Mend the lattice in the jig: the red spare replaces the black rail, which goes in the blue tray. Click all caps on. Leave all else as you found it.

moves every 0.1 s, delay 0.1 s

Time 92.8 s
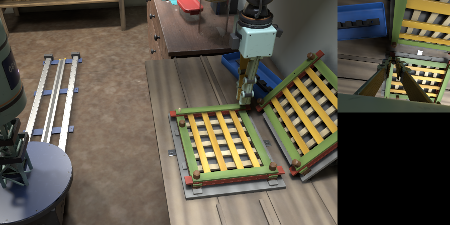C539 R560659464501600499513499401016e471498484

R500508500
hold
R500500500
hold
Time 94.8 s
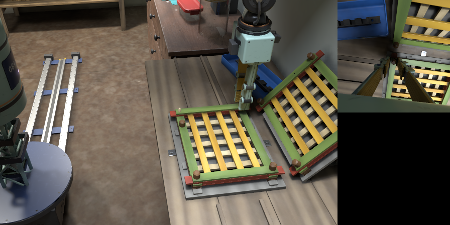C539 R560663465500600500513500401032e472501483

R498489500
R494486498
R487488495500500500503
R476493489
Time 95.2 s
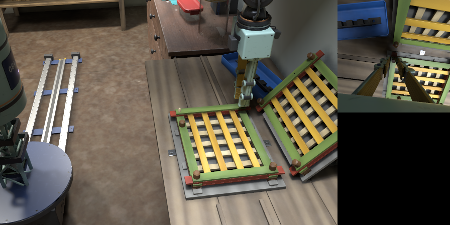C539 R558659465500600500513500401032e471498484

R466497485
R458500482
R453500480
R451500480
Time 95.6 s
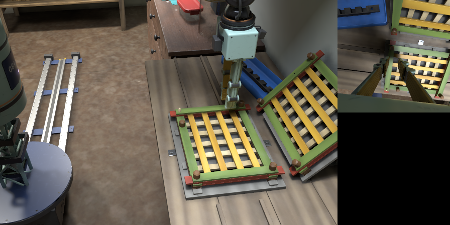C539 R545658459501600500513500401035e464489479

R451499479500500502500
R452500480
R454500481
R462500484
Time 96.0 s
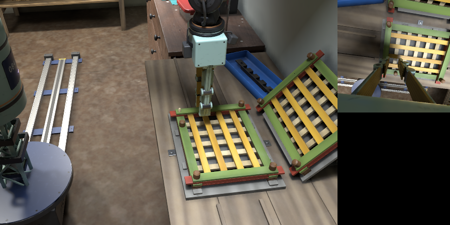C539 R525658450502600500513500401035e455479473

R472501488
R484505493
R493507496
R498506499
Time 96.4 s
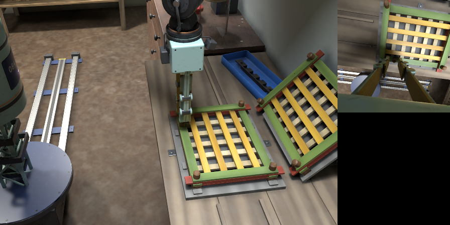C539 R512658445502600500513500401035e450475468

hold
R500500500
hold
R500501500
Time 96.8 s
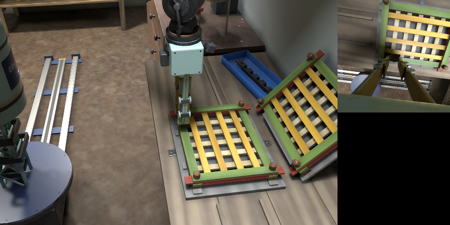C539 R511660445500600500513500401035e451476468

R501506500
R502512500
R501515500
R500514500
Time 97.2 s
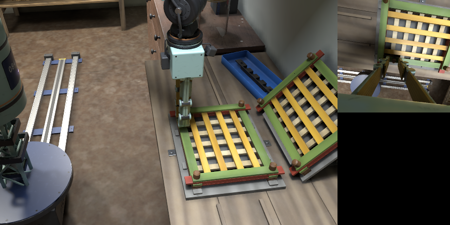C539 R512663445500600500513500401035e452478467

R500507500
hold
hold
R500500500500500500465
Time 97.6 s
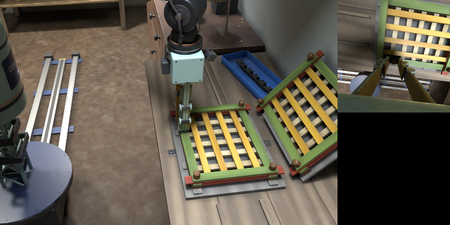C539 R512666445500600500513500401035e454481467

hold
hold
hold
hold
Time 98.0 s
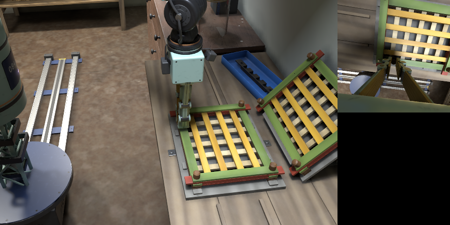C539 R512666445500600500513500401017e454481467

hold
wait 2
R500494500
R500488501
R499482505
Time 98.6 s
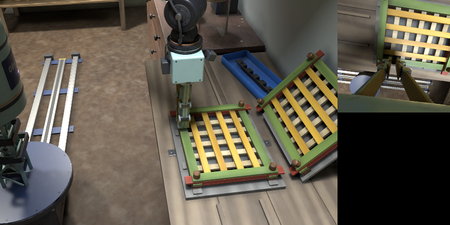C539 R512665445500600500513500401016e454480467

R499482510
R497486520
R496494528
R497500528
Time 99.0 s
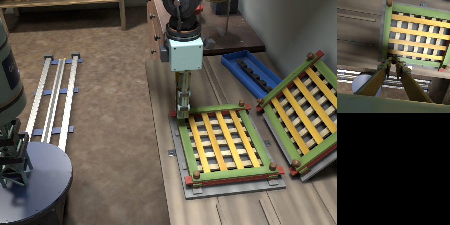C539 R511658449500600500513500401016e451475471

R497503521
R499507511
R499509504
R500507501
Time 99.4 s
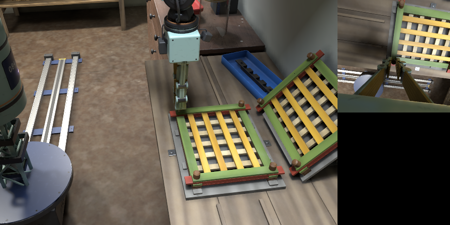C539 R510659458500600499513499401016e452474477

R500502500
hold
hold
R500503500
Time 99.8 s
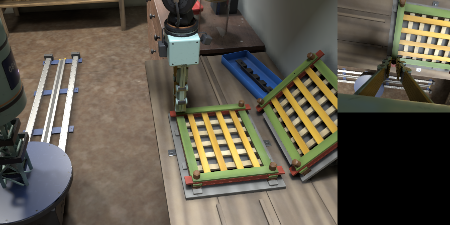C539 R510661458500600500513500401016e452475476

R500506500
R500508500
R500507500
hold
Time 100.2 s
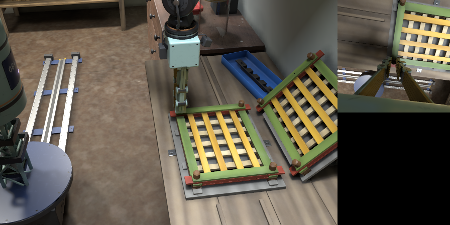C539 R510663458500600500513500401016e453476476

R499505500
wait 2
R499503500
R499501500
hold
R499501500500500500515
hold
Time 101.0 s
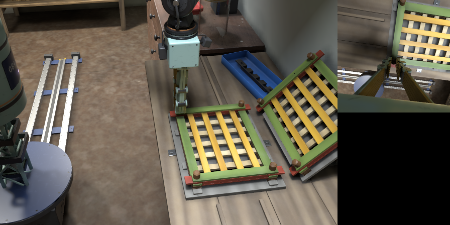C539 R510663458500600500513500401016e453476476

hold
hold
hold
R501499500
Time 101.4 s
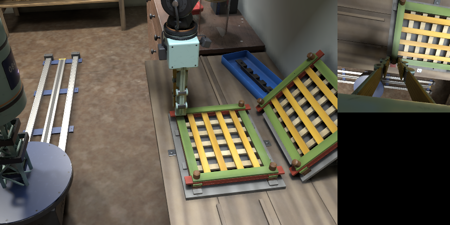C539 R510663458500600500513500401032e453476476

hold
R500494500
R499488500500500500528
R497476500
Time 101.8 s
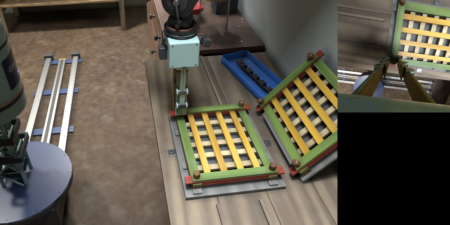C539 R510662458500600500513500401032e453476476

R493466499
R485459498
R480457497
R478460497
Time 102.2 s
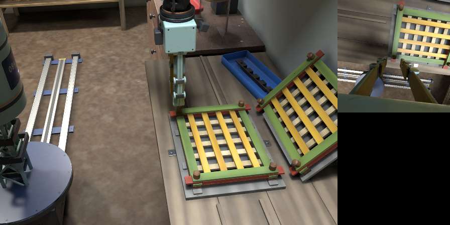C539 R507649458501600500513500401059e444466478

R480465498
R485476499
R491485499
hold
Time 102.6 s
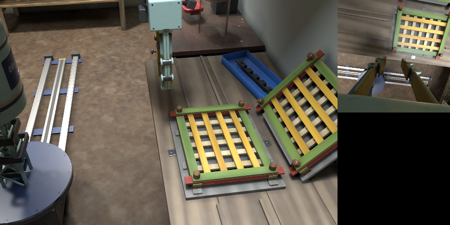C539 R498634457502600500513499401060e432454479

R499498499
hold
R500500500
hold
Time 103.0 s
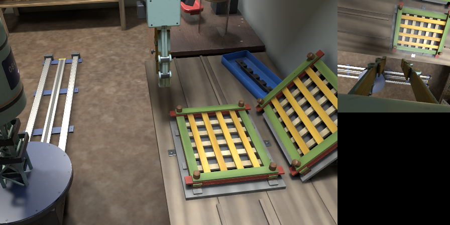C539 R497633457500600500513500401060e431453479

hold
hold
hold
hold
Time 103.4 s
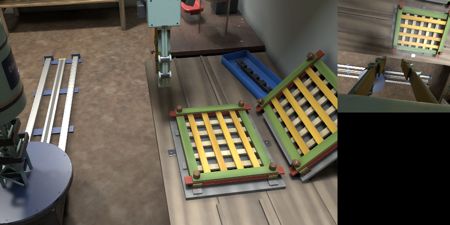C539 R497633457500600500513500401060e431453480

hold
hold
hold
hold
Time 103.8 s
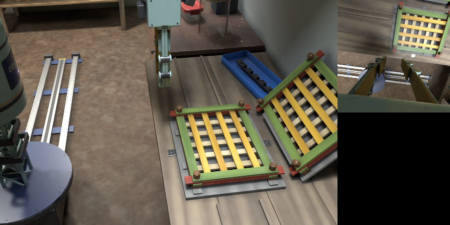C539 R498633457500600500513500401060e431453480

hold
hold
hold
hold
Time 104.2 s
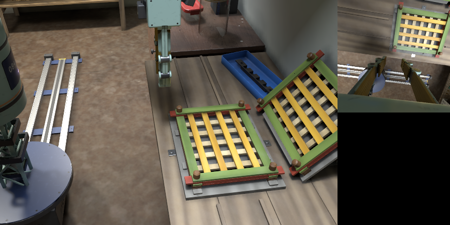C539 R497633457500600500513500401060e431453480

done
